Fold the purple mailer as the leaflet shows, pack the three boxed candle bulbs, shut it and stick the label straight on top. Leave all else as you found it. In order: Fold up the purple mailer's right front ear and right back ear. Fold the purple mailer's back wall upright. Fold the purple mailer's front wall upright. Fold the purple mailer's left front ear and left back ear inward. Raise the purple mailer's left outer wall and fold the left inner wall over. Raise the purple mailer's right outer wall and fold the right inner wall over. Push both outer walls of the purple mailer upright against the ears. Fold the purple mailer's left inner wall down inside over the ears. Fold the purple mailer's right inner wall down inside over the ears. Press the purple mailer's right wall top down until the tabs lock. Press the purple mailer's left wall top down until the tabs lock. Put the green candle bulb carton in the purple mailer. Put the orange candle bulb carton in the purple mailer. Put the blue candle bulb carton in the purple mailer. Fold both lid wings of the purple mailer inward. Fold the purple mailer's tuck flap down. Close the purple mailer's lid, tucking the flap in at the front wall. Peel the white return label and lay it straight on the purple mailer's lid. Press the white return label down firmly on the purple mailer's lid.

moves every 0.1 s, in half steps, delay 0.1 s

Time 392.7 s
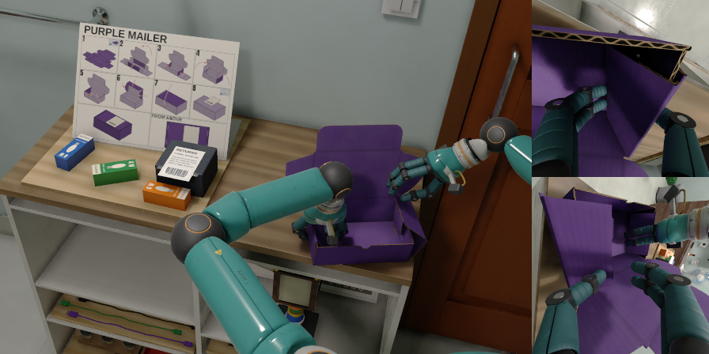C541 R584712495428569504431429485035t500470646i512523647m488523647e669692435 L539741487498595531401501489038t500529645i512475645m488473647e477686428

R604524508500498508500t500505499
R591546508498498508500t500505499
R559572506498500506500
R522582504499500504500t500502500
R485568500500500500500
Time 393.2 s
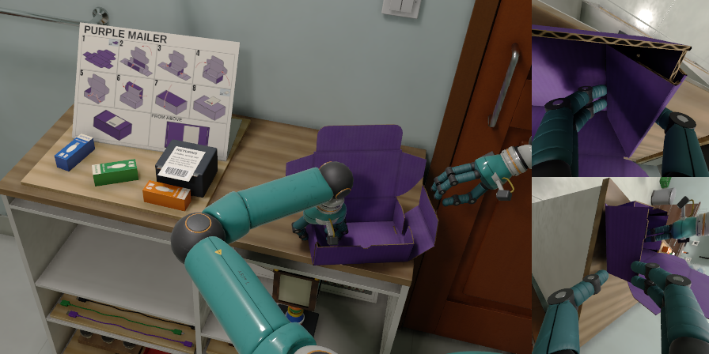C541 R607720497424564503436425485031t500475645i512523647m488523647e681698428 L539741487498595531401501489038t500529645i512475645m488473647e477686428

R457542497501500496500e488510507
R441512496501500490500
R435490495500502485500
R433484494501504480500
R435488495503504476500
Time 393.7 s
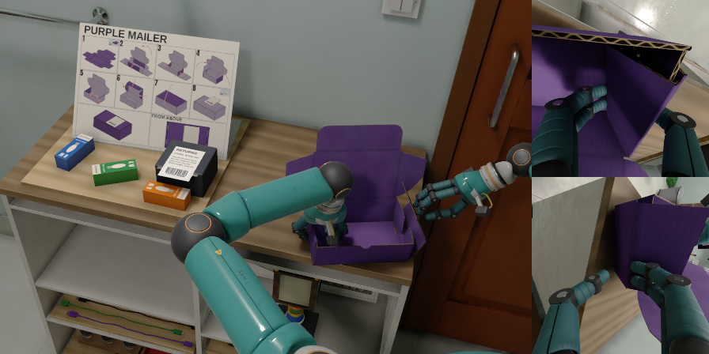C541 R597729496427568504432428485030t500476646i512523646m488523647e677701430 L539741487498595531401501489038t500529645i512475645m488473647e477686428

R448496494506504471500
R463506492510506465500
R477516492508506463500i500503501
R487520494504506462500
R492528492503506459500i500500501e459466512
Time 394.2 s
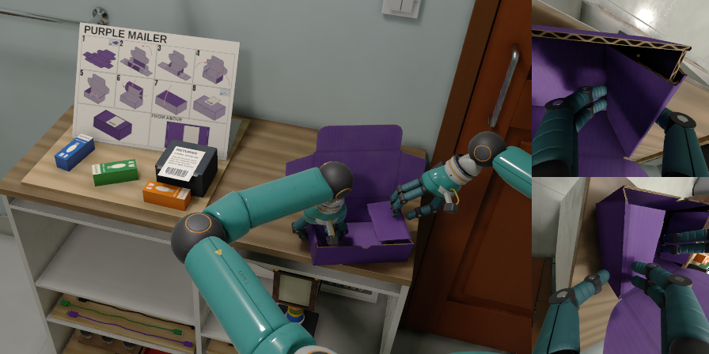C541 R586728494449585511414451485030t500476646i512524646m488523647e667691435 L539741487498595531401501489038t500529645i512475645m488473647e477686428

R494536492501506459500e453466512
R492548490500506456500i500497502e444480514
R494558490498506456500i500496503
R496570491497506458500i500495504
R501582490497504460500i500494505
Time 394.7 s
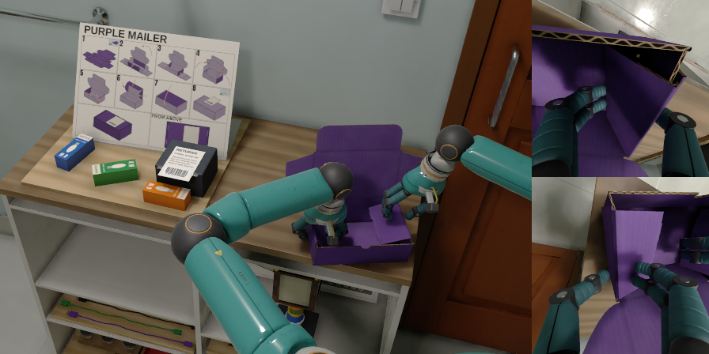C541 R583728492478596516403479490032t500476646i512527644m488523646e655682438 L539741487498595532401501489038t500529645i512475645m488473647e477686428

R505594491494502461500
R502504507499500502500t500498500i500496506m500503501 L500504506
Ri500498508
Ri500499505 L501504504500500500500
Ri500499502
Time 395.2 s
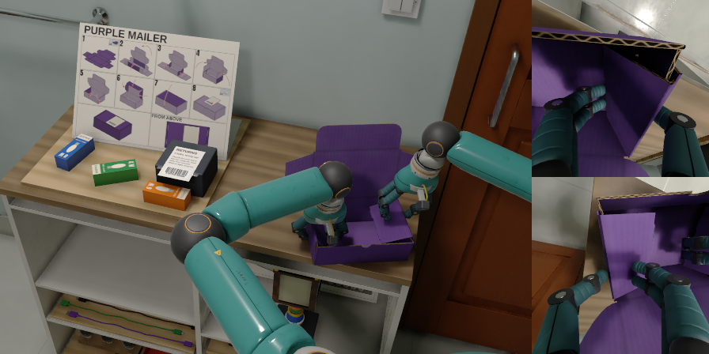C541 R582728493484597516401485493033t500474646i512524648m488524646e650681439 L539741487497595531401501489039t500528645i512473645m488472647e477686428

Ri500498500
Ri500498499 Lt500503500m500497500
Rt500503500i500497498m500498500 Li500498501
R506506502497496510500t500504499i500496497 Lt500503500i500497501m500496500
R510508501497492526500
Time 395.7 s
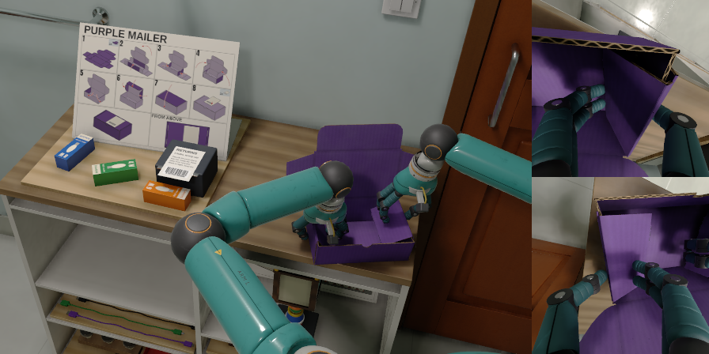C541 R582728492486597517401487492034t500473646i512525650m488525647e650681439 L539741487498595531401501489042t500530645i512472646m488470647e477686428

R516510502497490534500t500504499i500495497 Li500496501
R516510502496490536500e564534485 Lm500501500
R510508501497492526500t500503500
R506506502499496512500i500495498 Li500495501
hold
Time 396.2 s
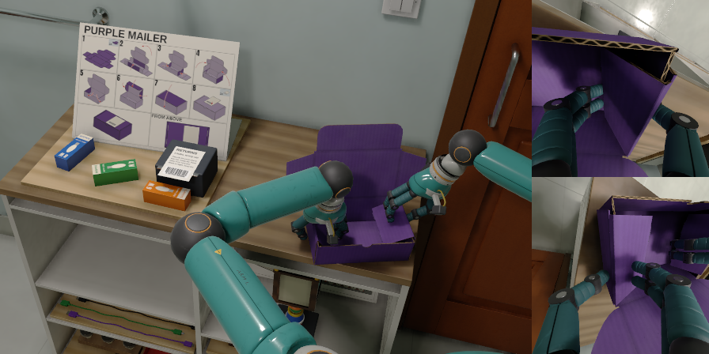C541 R584729493461591513408463485029t500477645i512523647m488523646e662687436 L539741487498595531401501489044t500531645i512471646m488468647e477686428

Rt500501500
R500500500499500502500 Li500494501
R502500501500498508500t500501500i500499499
R504500501498496516500t500500501i500499500 Lm500502499
R503500503498496522500t500499500i500500499 Li500494501
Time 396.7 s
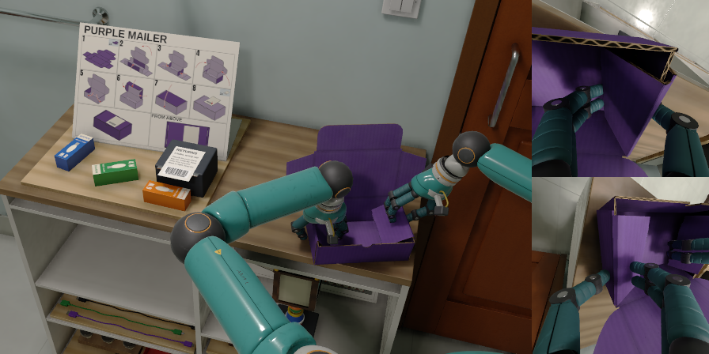C541 R584730493457590513410459485028t500477645i512521646m488523646e664689436 L539741487498595531401501489045t500531645i512471646m488469647e477686428

R503500503498496522500i500500501
Li500494501
R496502501500500500500i500500501
R490504499501502488500 Li500493501m500501500
R490506499501504475500i500501500
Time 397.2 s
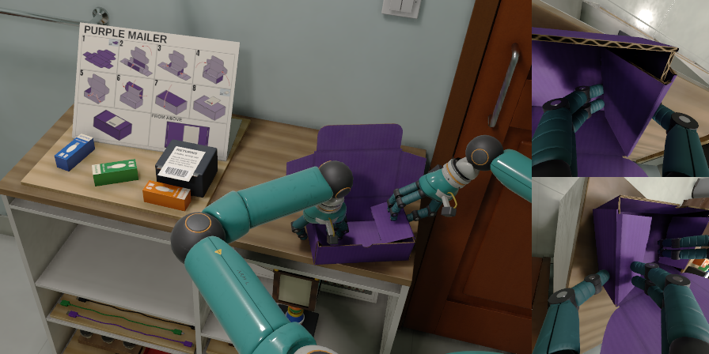C541 R584729493446584510416448483029t500476646i512522647m488523646e668693435 L539741487498595531401501489044t500531645i512470646m488469646e477686428

R492508498501504467500t500501500 Li500493502
R492508498501506465500
R492508500502506463500 Li500494502
R494510500502506463500 Lm500502501
R494512500501506465500e442472509
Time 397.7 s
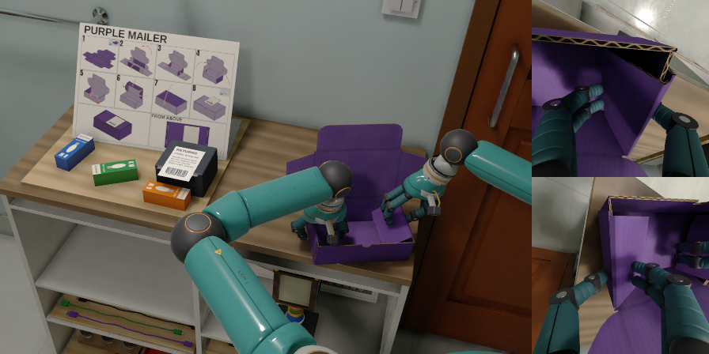C541 R583731493472595513405473486030t500475646i512523647m488523646e657686438 L539741487498595531401501489045t500531645i512469647m488469646e477686428

R494512500499506465500e436472505
R494512500499504465500
R494512498501504465500
R498510499501504475500 Lm500501499
R498504499501502490500t500502499 Li500495501
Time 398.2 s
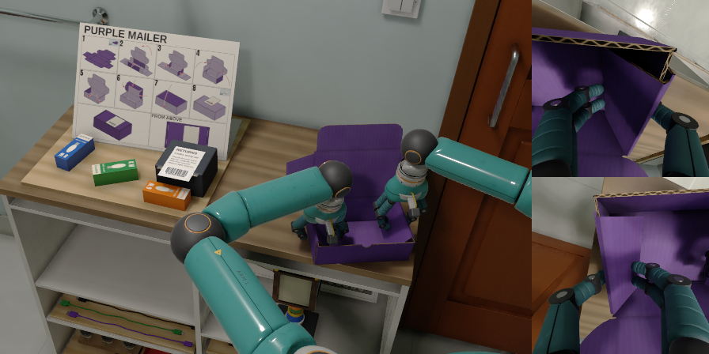C541 R582734492504599514401505491030t500475646i512523647m488523646e640680439 L539741487498595531401501489045t500531645i512469647m488470647e477686428

Lm500500499
hold
hold
hold
R501516498499500502500
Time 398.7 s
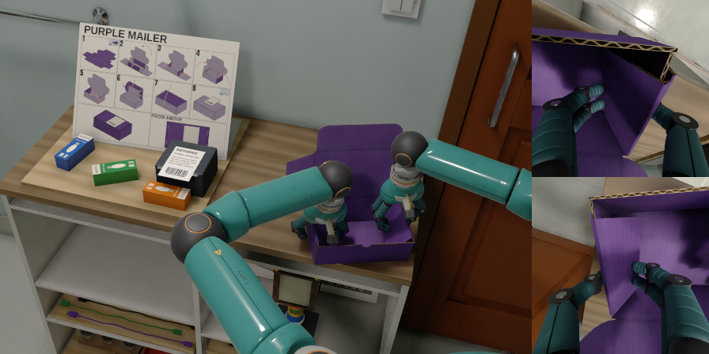C541 R582734492509599515401510492030t500476645i512523647m488523646e637680439 L539741487498595531401501489045t500531645i512469647m488470646e477686428

R501530496499500504500 Li500495501
R501538496499500504500
R501536496501498504500t500502500
R501524496
R502510501499500502500t500502500 Li500496501
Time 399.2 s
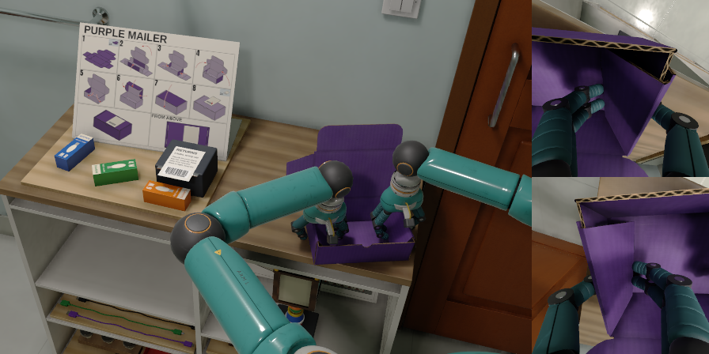C541 R582740491506599515401507491031t500475645i512524647m488523646e640683440 L539741487498595531401501489045t500531645i512469647m488470646e477686428

R502508501t500506498i500496499m500496499
Rt500510497i500493499m500493498
Rt500514495i500490497m500489497
R504508501t500523491i500482495m500483495
R506506502t500530486i500477492m500478492
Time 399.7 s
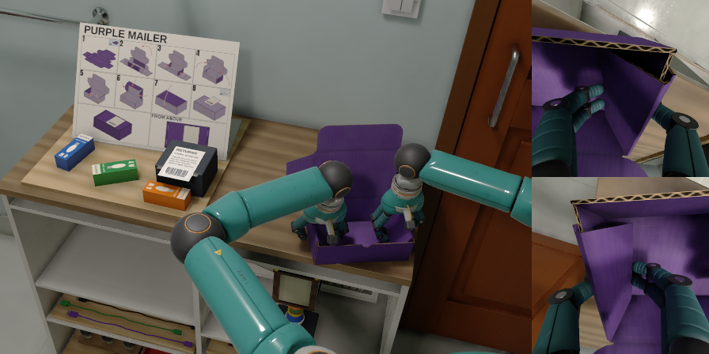C541 R582741491504599514401505492029t500476645i512523646m488522646e641684440 L539741487498595531401501489045t500531645i512469647m488470646e477686428

R508506500t500529486
R506504500t500529486i500479492m500479491
R506504500i500479492 Lm500500501
R508504500t500527487i500478492
R510504503t500526487m500479491
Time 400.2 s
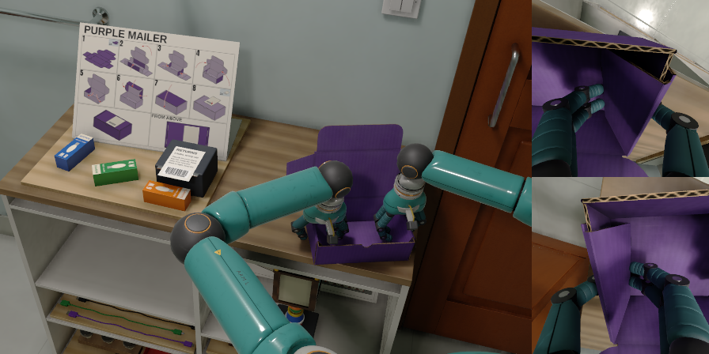C541 R583741491504599514401505491019t500482644i512519645m488518645e642684440 L539741487498595531401501489045t500531645i512469647m488470647e477686428

R510504503 Li500497501
hold
R508504502 Li500499500m500501499
hold
hold
Li500500501
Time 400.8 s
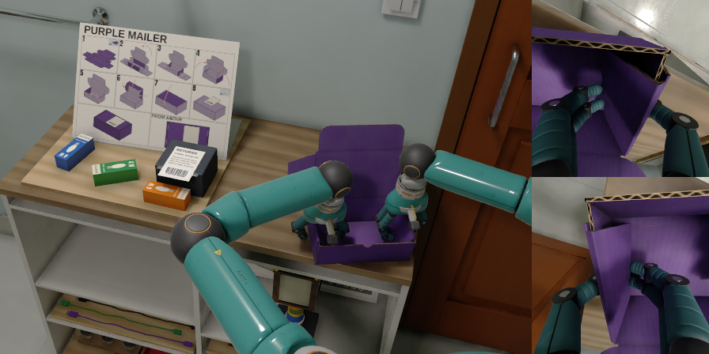C541 R584741491504599514400505491019t500482643i512519645m488518645e643684440 L539741487498595531401502489046t500531645i512467647m488469647e477686428

Li500501500
hold
Li500502500
R506500502t500519492i500483495m500483494
R504484501501502498500t500507498i500494499m500494499 Li500502501m500501500
R501462502498504499500t500499500i500501500m500501500 Li500503501
R501440502492512506500t500498500i500502500m500502500
R505430504484520512500t500497500i500502499m500501499 Li500503501
R510432503481524516500t500496500i500504500m500503500e499470496
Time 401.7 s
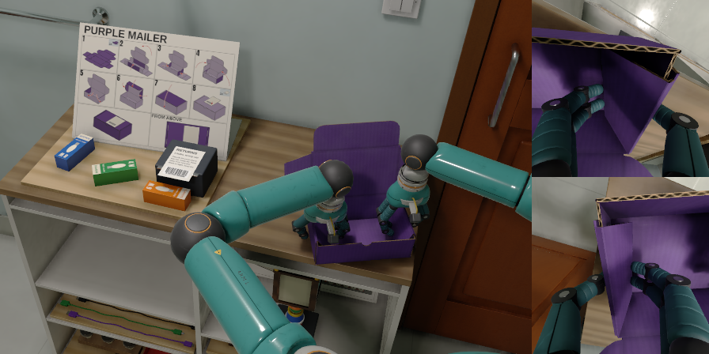C541 R584735491502599511400503495023t500481644i512521646m488521646e642681440 L539741487498595531401502489045t500531645i512469647m488469647e477686428

R514442502481526517500t500493501i500505501m500507500
R524454503481526517500t500493501m500508500 Li500501500
R532464503481526517500i500503501m500505500
R541476503479526517500t500497501i500502500
R547482503478526519500
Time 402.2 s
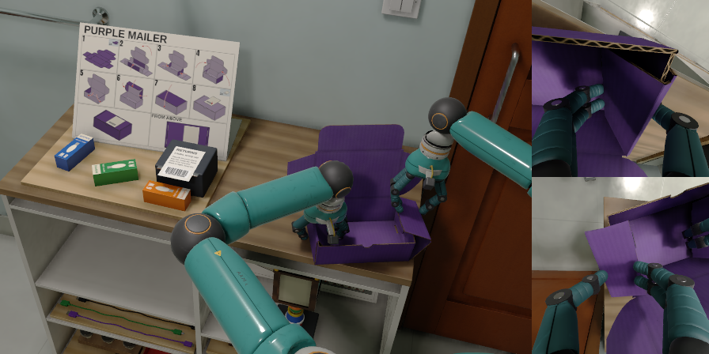C541 R589720491487599495403488519037t500473645i512526646m488528646e645677439 L539741487498595531401502490045t500531645i512470647m488470647e477687428

R549486503480526519500t500499500
R551486504481526517500t500499500i500501500
R551486504481526517500
R549486501481526517500
R549486501481526517500
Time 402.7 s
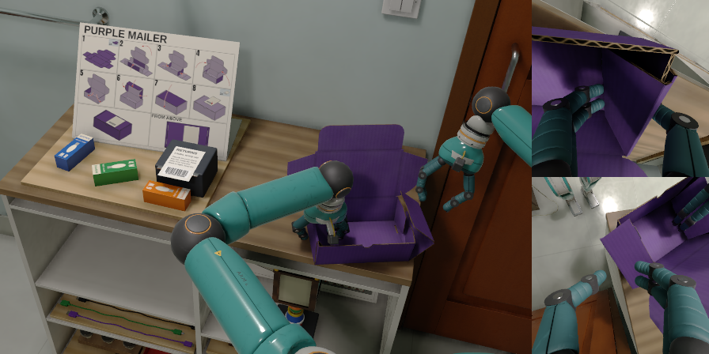C541 R602715491467593482413478545039t500471645i512528646m488528646e655679438 L539741487498595531401502490045t500531645i512469647m488470647e477687428

R545486502481524517500e531504492 L498506501
R529492502487514511500e516500494
Re502500499
hold
hold
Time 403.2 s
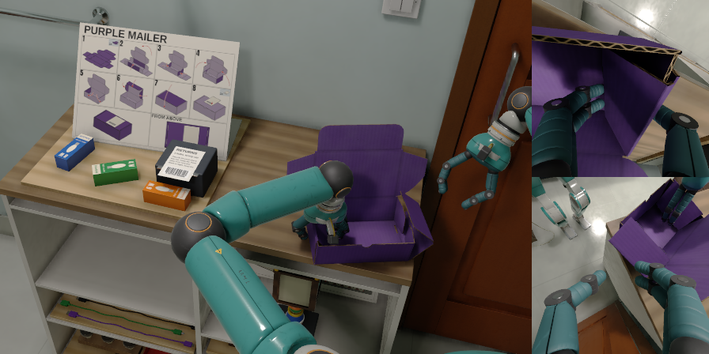C541 R611713491453585477425476561039t500471645i512528646m488528646e661681436 L539741487498595531401502489044t500531645i512470646m488470647e477686428

hold
hold
R505508497495514503500t500491500i500509500m500508500 Li500499500
R508518494488528505500t500483500i500517500m500517500
R512522493486532506500t500475500i500525500m500524500
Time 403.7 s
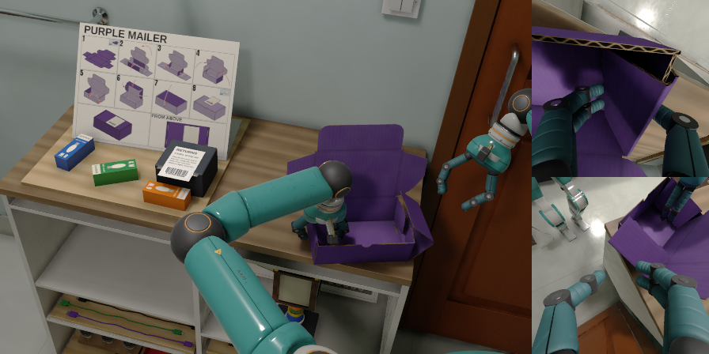C541 R611714491451584478429476567046t500468645i512531646m488531646e663681436 L539741487498595531401502489045t500531645i512470646m488470647e477686428

R510520494485532508500t500475500i500528500m500528500
R508520494485532508500t500471500i500529500m500529500e547514480
R508522492486532506500t500473498i500528497m500529497e548514478
R506524493486532506500t500473492i500528491m500528491 Li500499501
R501526496486532506500t500481492
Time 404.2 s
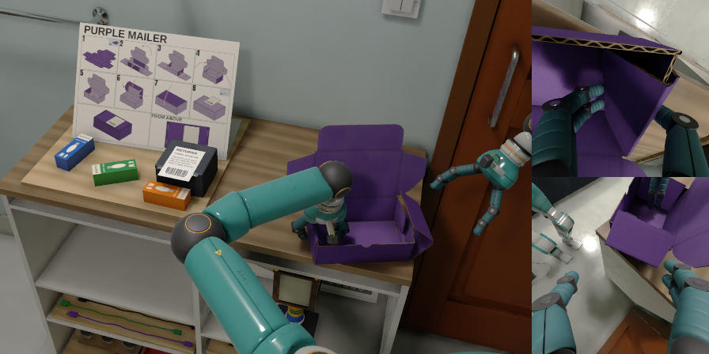C541 R613719489440578484454483587126t500427645i512572646m488572646e675687431 L539741487498595531401502489045t500531645i512470646m488470647e477686428

R490534497486532506500t500490494
R479540500487530509500t500495497 Lm500499500
R470548504487530509500t500497498 Li500499501m500499500
R463554506486532506500t500498499
R457556507486532506500 Li500499502m500501500
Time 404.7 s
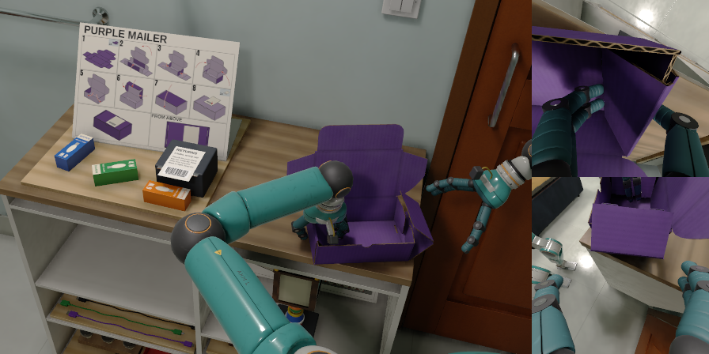C541 R608729489431572493482493598126t500412638i512587639m488587638e682694428 L539741487498595531401502489045t500531645i512470646m488469647e477686428

R459552505488528507500 Lm500501500
R476532504493518504500
Li500499501
R499502502
hold
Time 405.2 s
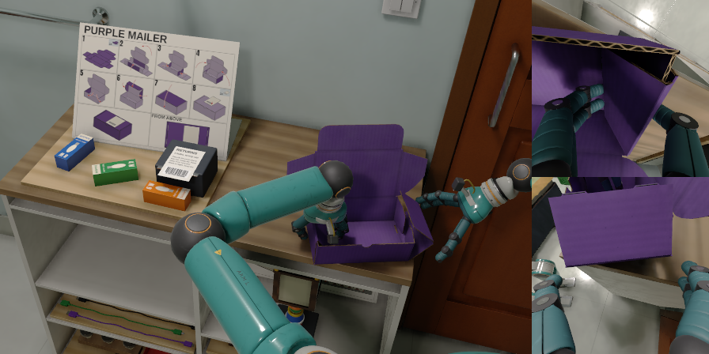C541 R602738491428569499499500600126t500412637i512587638m488587638e682700427 L539741487498595531401502489045t500531645i512470647m488469647e477686428

Li500498500
Lm500501500
Rm500490507
Rm500479509
Rm500478509
Rm500485505 Li500498501
Rm500489502
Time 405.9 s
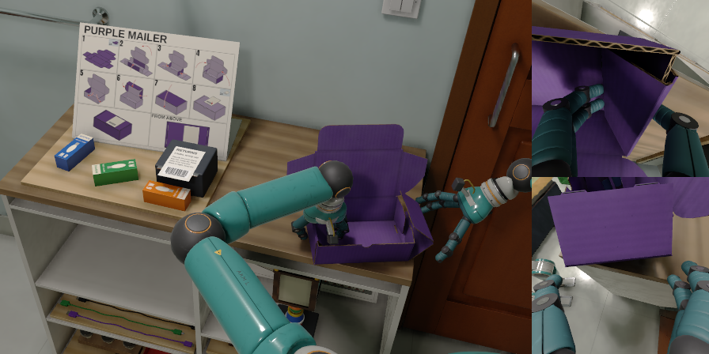C541 R602738491428569499499500600126t500412637i512587638m488571646e682700427 L539741487498595531401502489045t500531645i512470646m488469647e477686428

Rm500491501
Rm500492500
Rm500493500
Rm500493499
Rm500493499
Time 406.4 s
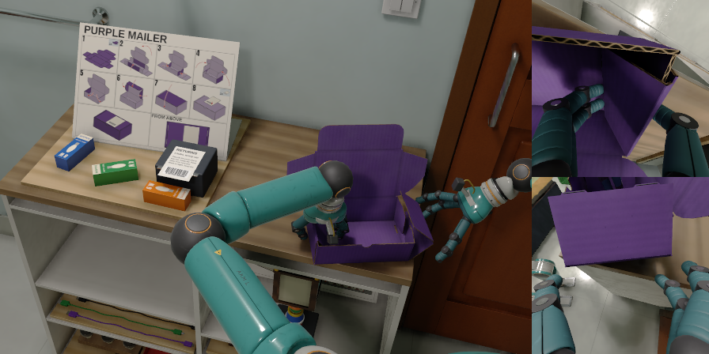C541 R602738491428569499499500600126t500412638i512587638m488557648e682700427 L539741487498595531401502489045t500531645i512470647m488469647e477686428

Rm500494499 Lm500502500
hold
hold
R482502499e492490506 Lm500501500
R464502496e485494510
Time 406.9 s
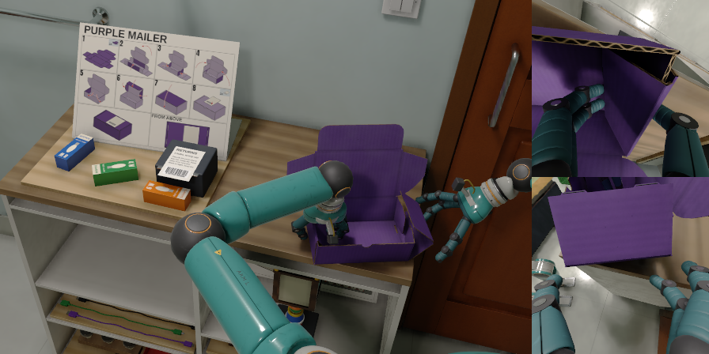C541 R602738491428569499499500600126t500412638i512587638m488550647e682700427 L539741487498595531401502489044t500531645i512470647m488470647e477686428

R457500497e483498510
R461502498
R468502497
R469502498 Li500497501
R473500499
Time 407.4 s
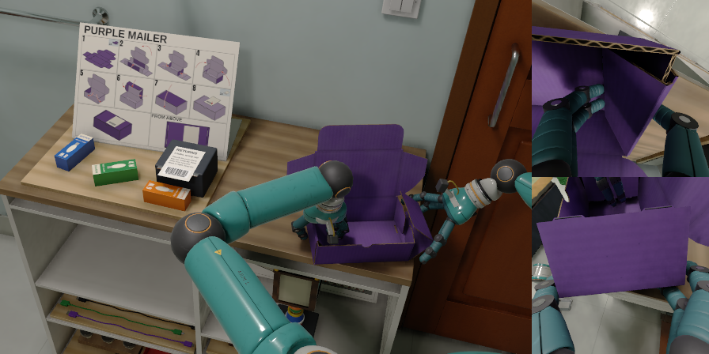C541 R592739490428569499499500600126t500412638i512587638m488550647e678699430 L539741487498595531401502489044t500531645i512470647m488470647e477686428

R475500499
R482502497m500498499 Lm500500501
Rm500497499 Lm500499500
Rm500496499
Rm500495500 Li500495501m500500499
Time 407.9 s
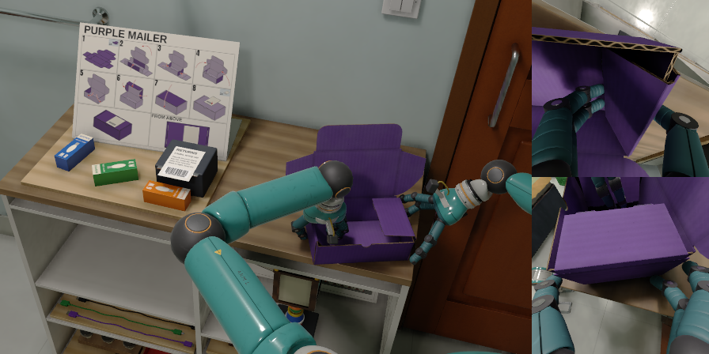C541 R587739489428570500500500600126t500412637i512587638m488551646e676699431 L539741487498595531401501489044t500531645i512471646m488470647e477686428

Rm500495501
Rt500511506i500494505m500495502
Rt500518508i500490507m500495503
Ri500489507m500496503
Li500494501
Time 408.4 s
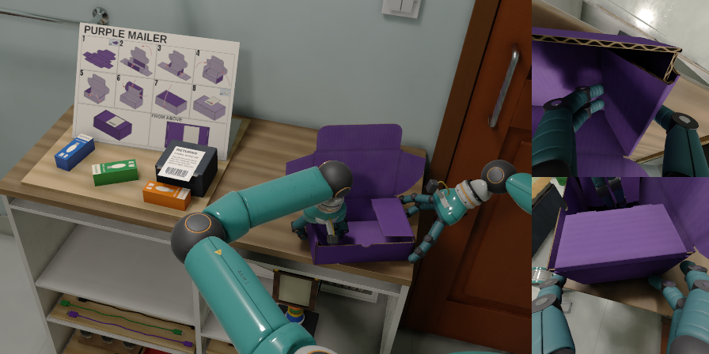C541 R588739489428569500500500600126t500420642i512584641m488548647e676699431 L539741487498595531401501489044t500531645i512471646m488469646e477686428

Rt500505502m500498501
Rt500507502i500494503m500499498
Rt500509502i500491504m500502496
Rt500510502i500489505m500506495
Rt500509502i500486506m500503498
